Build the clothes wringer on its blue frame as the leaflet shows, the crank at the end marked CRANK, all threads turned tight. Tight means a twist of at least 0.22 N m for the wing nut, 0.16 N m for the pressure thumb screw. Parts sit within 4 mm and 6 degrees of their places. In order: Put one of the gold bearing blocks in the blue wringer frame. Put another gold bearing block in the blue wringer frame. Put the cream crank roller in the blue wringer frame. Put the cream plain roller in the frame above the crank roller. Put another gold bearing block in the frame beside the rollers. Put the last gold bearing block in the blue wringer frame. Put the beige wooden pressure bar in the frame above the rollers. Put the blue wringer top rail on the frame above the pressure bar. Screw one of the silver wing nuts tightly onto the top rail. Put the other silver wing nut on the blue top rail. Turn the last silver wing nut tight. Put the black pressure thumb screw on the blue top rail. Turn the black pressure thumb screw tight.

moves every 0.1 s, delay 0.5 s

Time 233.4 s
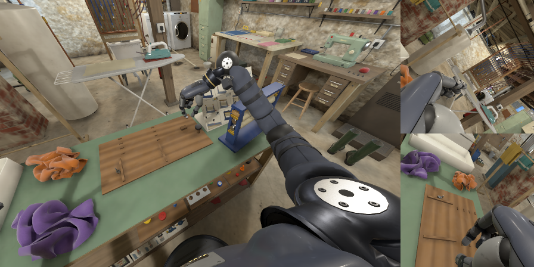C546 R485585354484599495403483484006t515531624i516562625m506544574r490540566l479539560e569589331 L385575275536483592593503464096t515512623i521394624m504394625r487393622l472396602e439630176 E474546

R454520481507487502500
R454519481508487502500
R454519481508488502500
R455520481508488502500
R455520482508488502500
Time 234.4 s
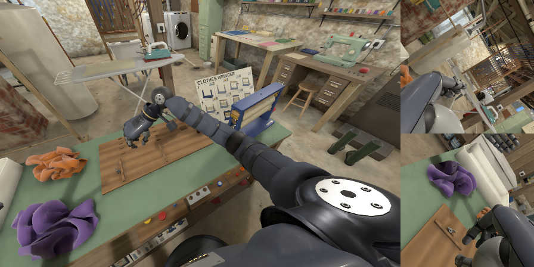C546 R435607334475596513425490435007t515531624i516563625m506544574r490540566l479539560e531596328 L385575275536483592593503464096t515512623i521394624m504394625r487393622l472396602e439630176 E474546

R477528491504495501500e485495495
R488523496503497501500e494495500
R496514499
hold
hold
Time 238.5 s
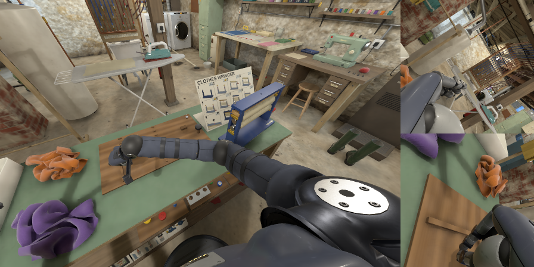C546 R420633331498593537400499498000t514537625i517551625m506545563r490543556l478542551e522601321 L385574275536483592593503464096t515512623i521394624m504394625r487393622l472396602e439630176 E474546

R501513500500502500500
R500508500
hold
R500500500
hold
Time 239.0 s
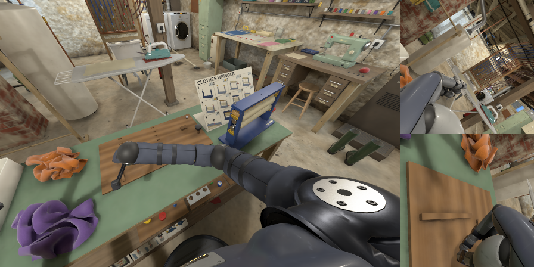C546 R423637334509593536403500526000t514537625i517551625m506545563r490543556l478542551e521604318 L385575275536483592593503464096t515512623i521394624m504394625r487393622l472396602e439630176 E474546

Rt502510497i501492498
Rt501503499i501498499
Rt500499500i500501500
Rt500497500i500501500
R500498500
R500488500t500497500i499502501
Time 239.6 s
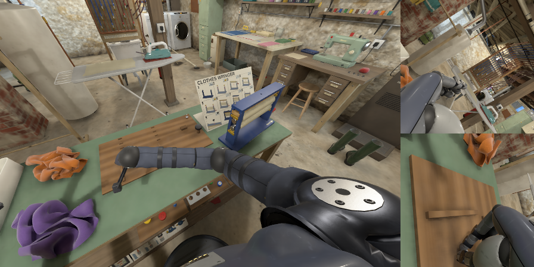C546 R423640334509593536404500526000t514537625i517551625m506545563r490543556l478542551e521605318 L385575275536483592593503464096t515512623i521394624m504394625r487393622l472396602e439630176 E474546

R500476500t501494500i499508500m500500502r500499502l500499501
R500469501495500501500t501487500i499515500m500497504r500496503l501497503
R500470503490500502500t501491499i499513499m500500505r500499505l500499504
R501477506486500503500t500495499m500498505r500499504l500499503
R502487508483500504500m500500506r500500507l500501504
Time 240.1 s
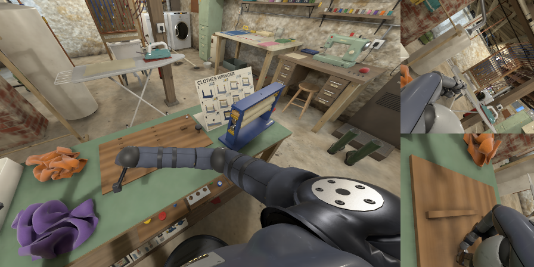C546 R423639334509593536403500526000t514535625i516553626m506545563r490543556l478542551e521604318 L385575275536483592593503464096t515512623i521394624m504394625r487393622l472396602e439630176 E474546

R503494510482500505500m500500505l501499504
R504499511484500505500m500501505l501499504
R503510508490500503500m500500502
R501519504495500501500t500501500m500500502r500500501
R500515500
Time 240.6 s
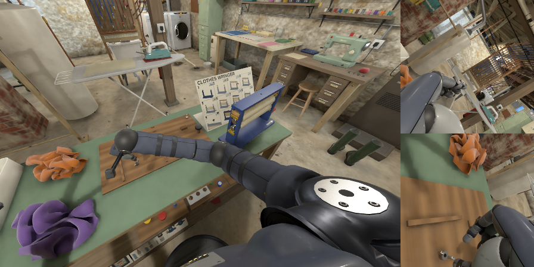C546 R423625335506598520403500526016t515525624i515568625m506543569r490541561l478540555e521600322 L385575275536483592593503464096t515512623i521394624m504394625r487393622l472396602e439630176 E474546

hold
hold
hold
R500510500500502501500
R500520499500505501500
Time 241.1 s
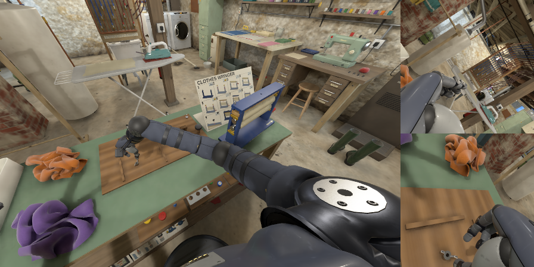C546 R424630338501600500403501526016t515525624i515569625m506543574r490540566l479539559e523602321 L385575275536483592593503464096t515512623i521394624m504394625r487393622l472396602e439630176 E474546

R500521499
R499517500500502500500t500504500i500496500
R500516500t500511500i501489500
R500514500t500504499i500496499m500500499r500500499
R501509500t500501500i500497500m500501500r499500500
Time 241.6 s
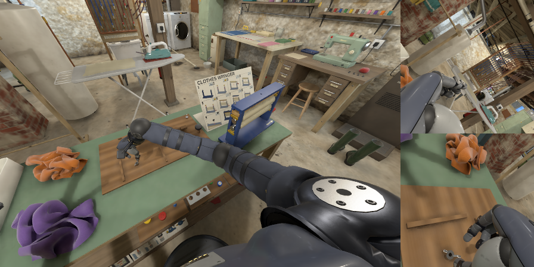C546 R424633337500600500404500528015t515525624i515569625m506543574r490540566l479539559e524605319 L385575275536483592593503464096t515512623i521394624m504394625r487393622l472396602e439630176 E474546

Rt500499500i500499500
Rt500504499i500494499m500500499r500500499
Rt501509498i501491498m500500497r501500497l501500497
hold
R501502500m500500497r500500497
